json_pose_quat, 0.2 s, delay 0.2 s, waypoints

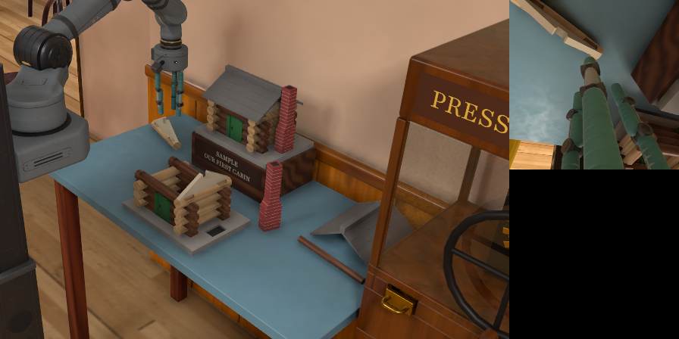R 609 185 138, -2 -3 -100, 90 -44 -1, 47. Base. Camera -585 -1221 997, 65 57 -50, 69 -73 7
{"arm": {"position": [0.609, 0.185, 0.138], "rotation": [0.007, 0.848, 0.530, -0.018], "gripper": 0.047}, "base": [0.000, 0.000, 0.000]}

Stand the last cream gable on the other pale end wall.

{"arm": {"position": [0.643, 0.248, 0.102], "rotation": [-0.001, 0.798, 0.602, 0.000]}, "base": [0.000, 0.000, 0.001]}
